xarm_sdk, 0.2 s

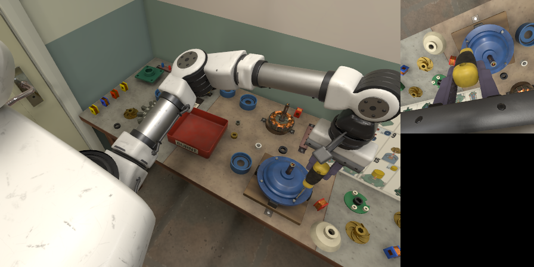R 571 -359 1039, -1 1 -100, 14 99 1, 30. Base. Camera 199 -266 1499, 54 34 -77, 53 -85 -1
arm.set_servo_cartesian([571.2, -358.9, 1038.7, 179.6, -0.5, 171.7])
arm.set_gripper_position(231)
base.move(0.0, 0.0, 0.0)

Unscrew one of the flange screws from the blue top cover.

arm.set_servo_cartesian([570.7, -359.9, 1037.1, 179.6, -0.4, 148.7])
arm.set_gripper_position(157)
base.move(0.0, 0.2, 0.0)
